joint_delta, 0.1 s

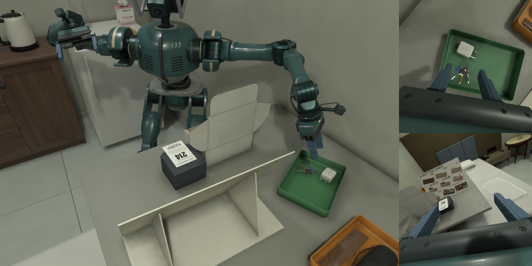R joints 73 97 -29 142 -86 47 40, 375 -233 334, 84 46 -29, 44 -89 -13, 110. L joints 118 66 -122 68 -100 77 65, 521 604 104, 19 37 -91, 89 -45 0, 52. Torso joints 245. Base. Camera 1211 296 681, -78 -9 -62, -12 99 0

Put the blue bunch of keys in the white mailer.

R500499501500499501501500 L462516485537444436557500 B500500500
